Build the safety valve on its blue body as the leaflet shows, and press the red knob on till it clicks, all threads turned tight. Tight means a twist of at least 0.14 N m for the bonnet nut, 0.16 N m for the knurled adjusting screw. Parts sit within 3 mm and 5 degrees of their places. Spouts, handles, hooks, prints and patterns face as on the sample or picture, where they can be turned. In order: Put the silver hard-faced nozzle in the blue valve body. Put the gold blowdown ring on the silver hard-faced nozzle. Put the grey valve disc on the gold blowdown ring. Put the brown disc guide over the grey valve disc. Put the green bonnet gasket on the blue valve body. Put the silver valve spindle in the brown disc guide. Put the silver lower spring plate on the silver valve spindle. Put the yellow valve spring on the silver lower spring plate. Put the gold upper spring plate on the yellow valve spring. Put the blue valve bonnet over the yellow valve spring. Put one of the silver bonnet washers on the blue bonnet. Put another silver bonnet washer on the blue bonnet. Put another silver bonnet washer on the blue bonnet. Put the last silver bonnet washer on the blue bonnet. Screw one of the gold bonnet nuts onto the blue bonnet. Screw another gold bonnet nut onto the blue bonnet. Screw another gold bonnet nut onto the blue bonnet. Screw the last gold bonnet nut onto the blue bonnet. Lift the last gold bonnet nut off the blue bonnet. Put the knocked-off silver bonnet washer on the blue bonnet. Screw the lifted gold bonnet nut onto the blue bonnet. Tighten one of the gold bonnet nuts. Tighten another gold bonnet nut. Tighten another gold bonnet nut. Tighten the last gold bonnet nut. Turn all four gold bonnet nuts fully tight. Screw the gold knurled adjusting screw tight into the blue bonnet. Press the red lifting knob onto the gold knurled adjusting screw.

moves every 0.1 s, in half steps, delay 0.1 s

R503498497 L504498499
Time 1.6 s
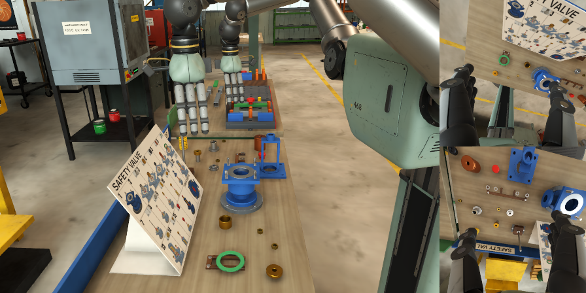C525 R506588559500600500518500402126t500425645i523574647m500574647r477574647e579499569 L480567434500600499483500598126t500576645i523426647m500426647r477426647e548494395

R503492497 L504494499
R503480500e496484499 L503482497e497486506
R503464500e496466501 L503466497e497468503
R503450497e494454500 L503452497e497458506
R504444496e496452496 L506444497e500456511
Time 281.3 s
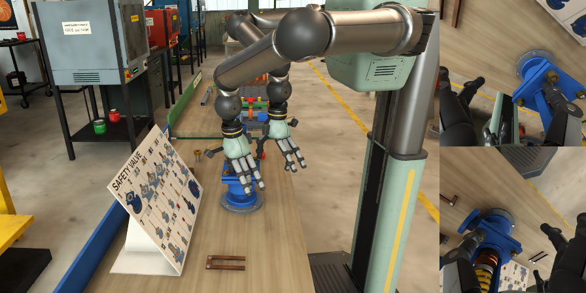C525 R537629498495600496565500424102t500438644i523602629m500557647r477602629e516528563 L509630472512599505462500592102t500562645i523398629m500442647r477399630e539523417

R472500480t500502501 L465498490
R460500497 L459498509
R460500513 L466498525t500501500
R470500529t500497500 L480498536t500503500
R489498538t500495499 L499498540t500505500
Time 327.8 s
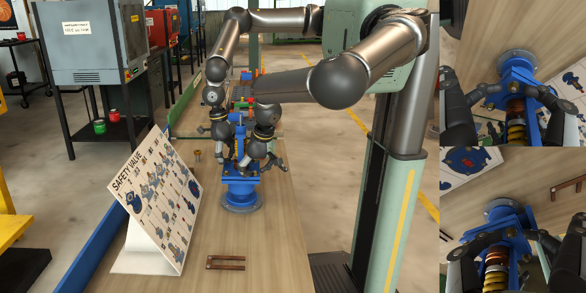C525 R500633511518598491541500591031t500474629i523600632m500523631r477602629e514525577 L522634486488596524410500457032t500525629i523401632m500476631r477401632e553542402

R538488502497558497500i500504496 L475488502500546500500e483482514
R542490501497574497500 L472490502497560500500i500496496e471478525
R542492501497582497500 L467490504496570501500e464476532
R542494501496584496500 L465492501496574501500m500507497
R542496498494586497500e505530543 L463494497496576501500m500513495
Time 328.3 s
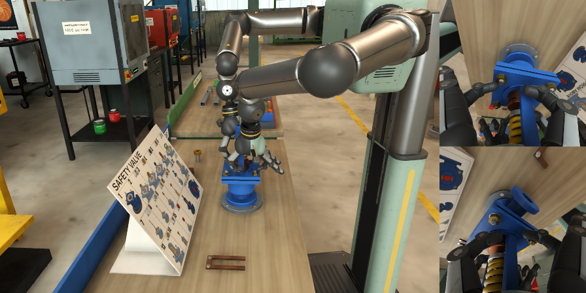C525 R510631511512598481583501556031t500474629i523600631m500523631r477602629e514530590 L516632487500597525400500501041t500525629i523400631m500466634r477401632e547537406

R543496495496582499500e504520527 L458492502496578501500m500518494
R545500495496578499500 L457496508496580501500m500521493
R542504498496562499500t500501500 L470498507496578501500m500506498
R535506499497542500500 L473494507497576503500m500498501
R525506500499524501500 L473496507496572504500
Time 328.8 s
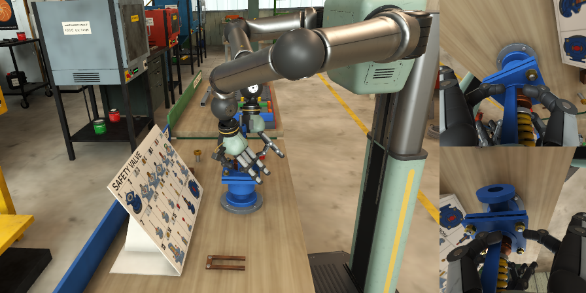C525 R521631509497596474599500487031t500474629i523600631m500523631r477602629e515537596 L507631486515597518426499567027t500525629i523400631m500481628r477401632e537531419

L470498507496566504500
L476502504496548501500m500498501
L480506502499532501500
L489506500499516501500
L499502499499506501500
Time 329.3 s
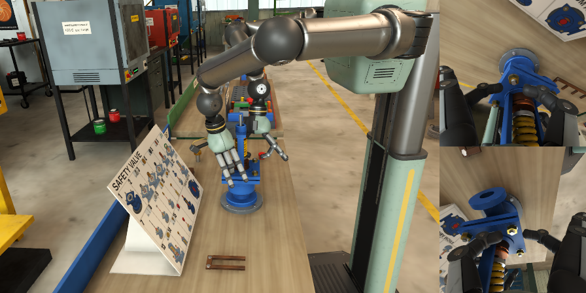C525 R523632509493596474597500477031t500475629i523600631m500523631r477602629e515539595 L499631488519598506470500595031t500525629i523400631m500477630r477401632e530527433

hold
hold
hold
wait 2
R501500499
hold
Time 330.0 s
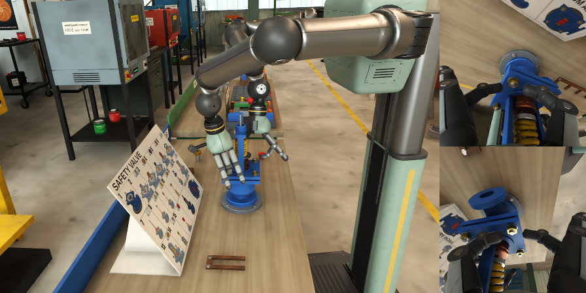C525 R523632509493596474597500477031t500475629i523600631m500523631r477602629e515539595 L499632487519598505472500596031t500525629i523400631m500477630r477401632e530527434

hold
hold
R503502500t500503500i500503498m500496500 L503504500t500496500i500497498m500503500r500496497
R503506500t500505500m500495500 L503508500t500495500m500505500
R504508499m500495500 L503508500t500495500
R506508500m500495500 L503506500m500505500
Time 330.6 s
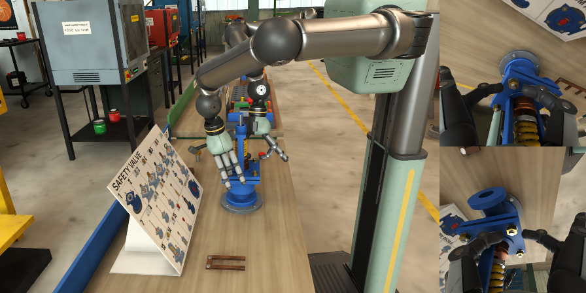C525 R523633509493596474597500477025t500478629i523602630m500520631r477602629e515540595 L499633487519598505472500596025t500522629i523398630m500480630r477398630e530528434

R504506501t500503500m500495500 L503506500t500497500m500505500
Rt500503500m500495500 L503504500m500505500
R501500501t500503500m500495500 Lt500497500m500505500
Rt500498500m500495500 Lt500501500m500505500
R503500500m500495500 Lt500501500m500501500
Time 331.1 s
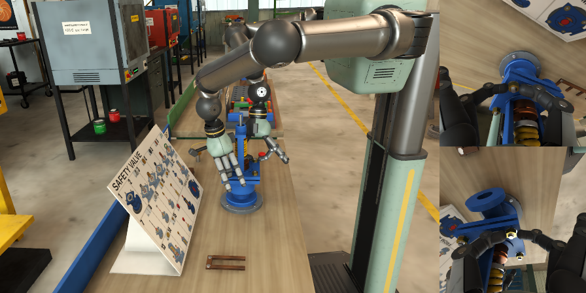C525 R524634509493596474597500477015t500481629i523603629m500514631r477602629e515540595 L499634487519598505472500596016t500519629i523397629m500486631r477397629e530528435

R503500500500502500500t500504498i500499501m500494497 L503498500500502500500t500492495i500503503m500513492r500502502
R503500500500516500500t500514492i500495504m500482487r500497503 L501500501500516500500t500483489i500506505m500524482r500505504
R500498500500528500500t500522486i500494505m500473477r500494505 L500500503500530500500t500478485i500506505m500530474r500506505
R501498499500534500500t500522485i500494505m500471474r500494505 L501498501500536500500i500506505r500506505
R503498500500534500500t500523485i500494505m500469473r500494505 L501498501500536500500t500477485i500506505m500532474r500506505e491486528
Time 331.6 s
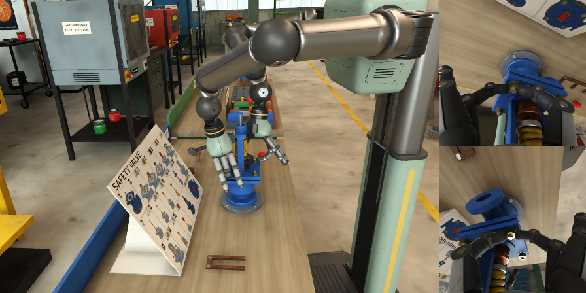C525 R524634509491596475594500466011t500482628i523599632m500511630r477600632e515541594 L499634487520598503483500599013t500518628i523402633m500487630r477402633e529528437

R501498501500490500500i500494505r500494505 L503498500500492500500i500506505m500532473r500506505
Ri500493505m500468472r500494505 Li500507505r500507505
Ri500493504r500494504 L503500500500490500500
R503500500
Ri500495503 Li500502501r500502501
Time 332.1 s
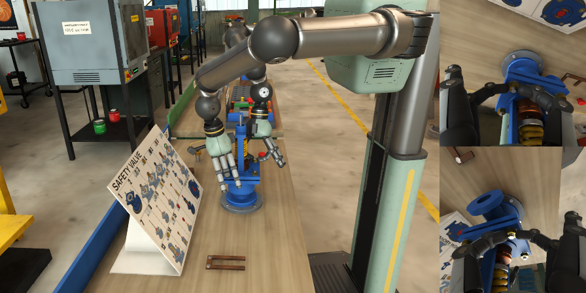C525 R524634509490596475593500464010t500483629i523589639m500512631r477590639e515541594 L499634487520598503485500599012t500517629i523410640m500487631r477410639e529527437

R503500500500502500500i500493504 L503500500500502500500r500503501
R503500500500510500500 L503500500500506500500i500502501r500503502
R503500500500516500500 L503500500500512500500i500503502r500504502
R503500500500516500500 L503500500500514500500i500504502r500505503
R503500500500516500500i500498501m500468471 L503500500500512500500r500502501
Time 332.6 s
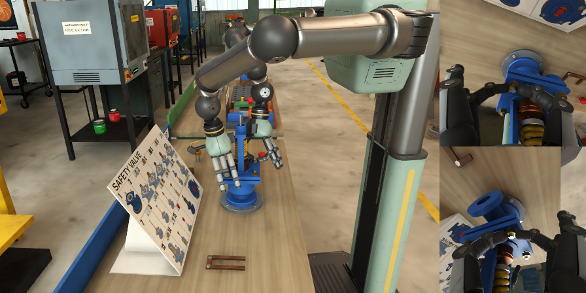C525 R524634509489596476591500458010t500483629i523581644m500512631r477585643e515542593 L499634487520598502490500599013t500517629i523413641m500487631r477414642e528526438

R503500500500514500500 L503500500500512500500i500501501r500502501
R503500500500510500500 L503500500499510501500i500502501
Li500501500
Li500498499r500502501
Li500501500
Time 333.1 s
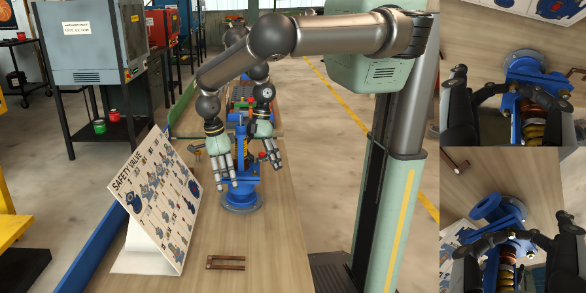C525 R524634509486596477586500449010t500483629i523580645m500511631r477585643e515542591 L499634487520598500498501600013t500517629i523418644m500487631r477418644e528526439

hold
Li500500499
Li500501500
R503500500500504500500 L503500500500504500500i500503501
R503500500500514500500 L503500500500508500500
R503500500500522500500 L503500500500514500500
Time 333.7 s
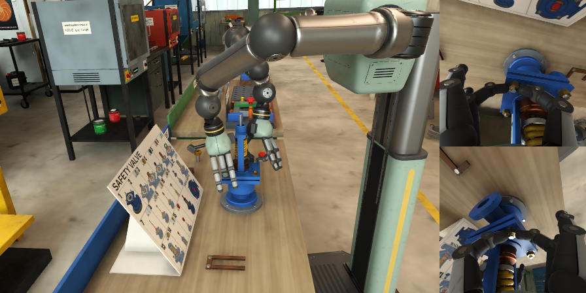C525 R524634509486596478586500448010t500483629i523580645m500511631r477585643e515542591 L499634487520598500499501600013t500517629i523419643m500487631r477419644e528525440

R503500500499524501500 L503500500500516500500
R503500500499522501500 L503500500500514500500
R503500500500520500500 L503500500500512500500
R503500500500516500500 L503500500500510500500
R503500500500510500500
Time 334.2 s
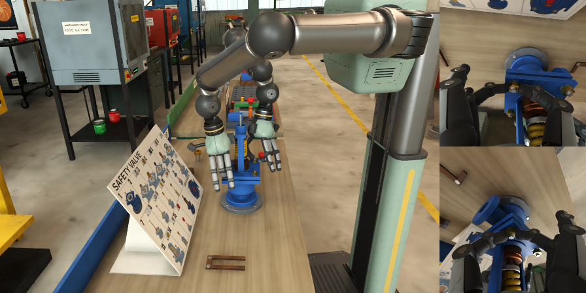C525 R523634509482596480574501433011t500483629i523580645m500512631r477585643e515543588 L499634487520598498510501600013t500517629i523421644m500487631r477419644e527525441

L503500500500504500500
hold
hold
R503500500500512500500
R503500500499522499500e499494487
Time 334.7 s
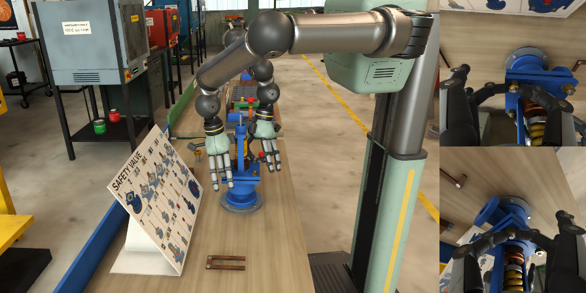C525 R523634509481596481572501430010t500483629i523580645m500512631r477585643e515544587 L499634487520598497512501599013t500517629i523421644m500487631r477419644e527524442

R503500500500524500500e496482479
R503500500500524500500e496476476
R503500500500522500500e498478477
R503500500500518500500e497482483
R503500500500512500500
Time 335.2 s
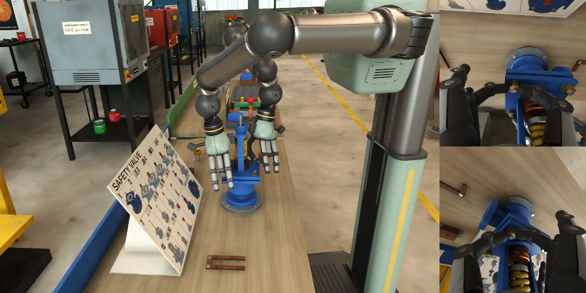C525 R523634509478596485557500418011t500483629i523580645m500512631r477585643e514539581 L499634487520598497512501599013t500517629i523421644m500487631r477419644e527524442

hold
hold
Rt500517489m500473479r500503498 Lt500483489i500501501m500527480
Rt500506497m500489494r500501499 Lt500494497i500501500m500511495
Rt500499500m500499500r500501500 Lt500501500i500500499m500501500
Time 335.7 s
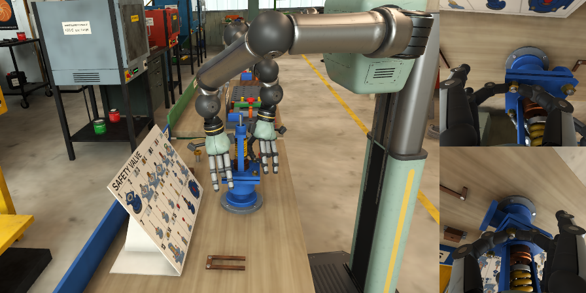C525 R523634509477597487553501415011t500483629i523580645m500512631r477585643e514538580 L499634487520598497512501599013t500517629i523421645m500487631r477419644e527524442

Rm500501500 Li500499500m500499500
R501500501t500499500r500502499 Lt500501500i500499500
Rt500499500m500501500 Lt500501500m500499500
Rt500497500i500503499m500504500r500502499 Lt500503500m500497500
Rt500494499i500509495m500508499r500507495 Lt500507500i500492496m500493500r500493496
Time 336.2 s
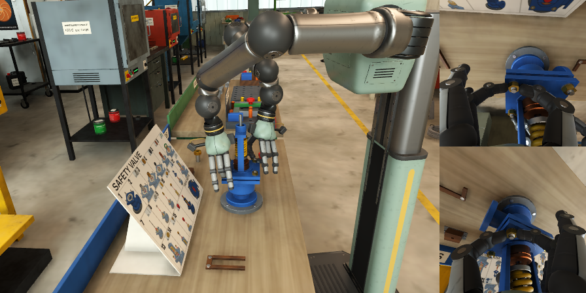C525 R523634509478597487552500415015t500481629i523580645m500513631r477585642e514538580 L499634487520598497513501599017t500519629i523421645m500485631r477419644e527524442

Rt500490500i500513492m500511499r500511493 Lt500510500i500486492m500490499r500487492
Rt500494500i500512493m500508500r500508494 Lt500507500i500486492m500493499r500487492
Rt500498500i500512492m500504500r500511491 Li500487491r500488491
Ri500510492r500508493 Lt500501500i500489492m500499500r500490492
R503498500500498500500i500508494r500508494 L504498501500498500500t500498500i500492493r500492493
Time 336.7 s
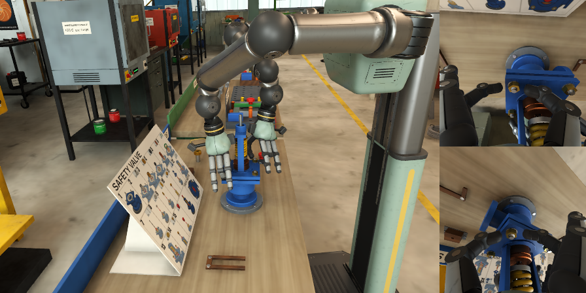C525 R523634509477596487552500415032t500474629i523596635m500524631r477596634e514538580 L499634487520598497513500599034t500528629i523404635m500476630r477405635e527524442

R504494501500488500500 L510492502500488500500
R507488502500474500500 L518486502500476500500r500497498
R504486501501454499500i500501499 L528488500500456500500i500498499
R500490503503438497500i500502498e498484541 L540494501500438497500
R493492507503428497500e499478545 L542500501500428497500
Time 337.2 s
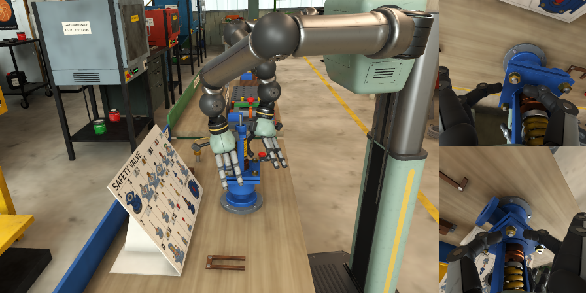C525 R524632509483597482573501431031t500474629i523601631m500524631r477602629e514536583 L503632487520598502487500599032t500526629i523397629m500476630r477397629e529525436

R487490507501422499500e501478544 L541502502501422499500
R486488508501418499500e501476535 L544502505500418500500
R486488511503416500500i500503497 L542500506499418501500
R479488512501418501500 L534498509497420503500
R474490511501416501500 L535500508499418501500
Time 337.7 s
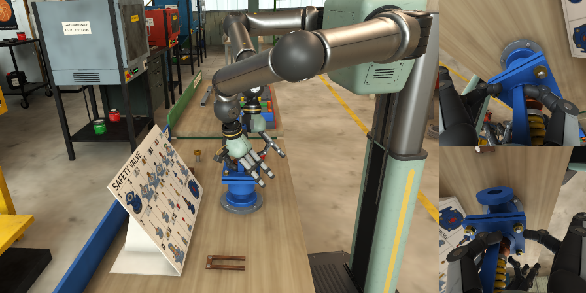C525 R520630510499597478600500499031t500474629i523601631m500524631r477602629e514530592 L512633486515597519423500564034t500528630i523397629m500476630r477398629e538532418

R472490511503416500500 L534500506500418500500t500496499
R473490509503418500500e499470473 L535498505497420500500t500493498
R472490505501418501500e499466462 L537498506497422500500t500491497m500498502
R467490501500418503500e501468449 L534500503499420499500t500488495m500496503
R465494498501416501500e502470436 L527496502499418501500t500494497m500492505
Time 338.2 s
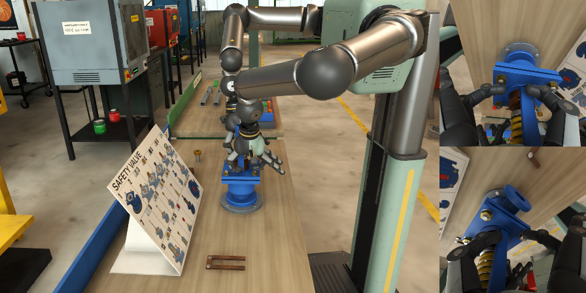C525 R511628513514598484572501569031t500475629i523601631m500524631r477602629e514522590 L518632487499597526400501492027t500527630i523397629m500482627r477398629e548538405

R462498498503418500500e506474425 L520496498500420503500t500499500
R460504497501424501500 L514494497501424501500t500502501m500499501
R462510495501434501500 L510494499500432500500m500501500
R475518497501454501500 L508500503500452500500m500501499
R486518497500472503500 L508504503500472500500
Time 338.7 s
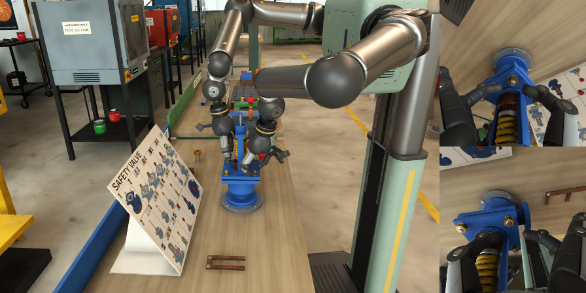C525 R501629512521598497513500599031t500475629i523601631m500524631r477602629e515516572 L521631486482596519428500431031t500524629i523397629m500476631r477398629e552542403

R494512500500486503500 L506504503500486500500
hold
hold
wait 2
R503504503t500502500i500502498m500498500 L501502501t500498500m500502500
R503508503t500505500m500495500 L501506501t500495500m500505500
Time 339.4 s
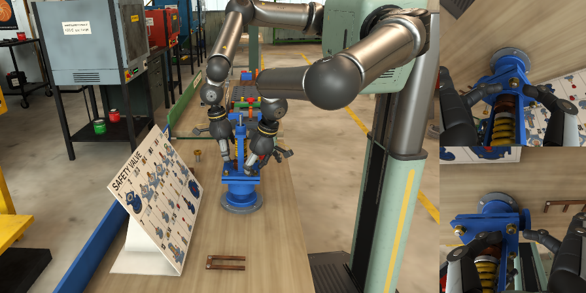C525 R500631511520598499504500600031t500475629i523601631m500524631r477602629e516517567 L522632486480596518435500424031t500525629i523397629m500476631r477398629e551543404

R503508503 L503508500
R501508501t500504500m500495500 L503506503m500505500
R501506501t500503500m500495500 L503504503t500497500m500505500e497498503
R503504503m500495500 L503504503m500505500
R503502503t500503500m500495500 Lt500497500m500505500
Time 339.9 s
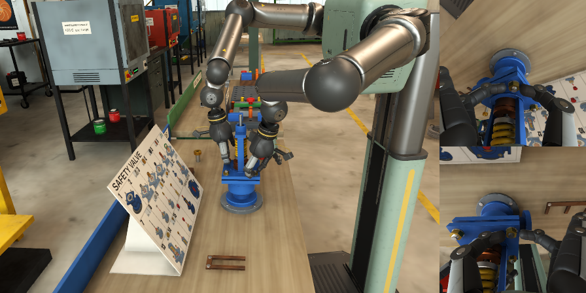C525 R500633511520598499504500600020t500479629i523600632m500517631r477602629e516519567 L522634486480596518435500424020t500520629i523397629m500482631r477398629e551543404

Rt500504500m500495500 L501500501t500496500m500505500
Rt500499500m500495500 Lt500501500m500505500
R503498503500502500500t500503498i500502498m500494497 L501498501499502501500t500497497i500501501m500507496
R503498503499514499500t500512493i500499500m500481487r500496503 L501498501499512501500t500488492i500504503m500520486r500503502
R503498503499526499500t500520487i500497503m500472476r500494505 L501498501500524500500t500480486i500506505m500529475r500506505
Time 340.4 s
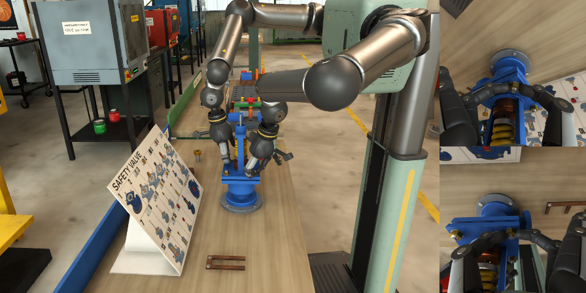C525 R500634512520598499504500600014t500481629i523600632m500512631r477602629e516519567 L522634486480596518434500425015t500519629i523397629m500487631r477398629e551543404

R501498501500532500500t500521485i500495504m500470474r500494505 L501498501500530500500t500479486i500506505m500530474r500506505
R501498501501532501500t500523484i500495504m500468473r500494505 L501498501500532500500t500478485i500506505m500532473r500506505
R504498501500534500500i500495504r500494505 L501498501500532500500t500478485i500506505r500506505
R504498501500532500500i500495503r500493505 L501498501500532500500i500507505r500507505
R504498501500524500500m500468472r500493504 L501500501500524500500i500506504m500533472r500506504
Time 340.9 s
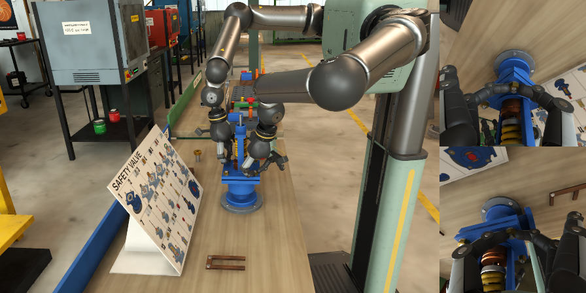C525 R500634511519598494532500595011t500483629i523593637m500512630r477594636e514521573 L522634486485596522417500444013t500517629i523406636m500487631r477406636e553543402

R504500501500516500500i500497502r500496503 L503500503500516500500
R504500501500512500500i500495503r500495503 L503500503500512500500i500504502r500504502
R503500503500512500500i500494503r500495503 L503500503500510500500i500504502r500504502
R503500503499512501500i500497502r500498501 L503500503500510500500t500478484i500504502r500505503
R501498501500496500500i500497502r500498501 L501498501500498500500i500505502r500505503
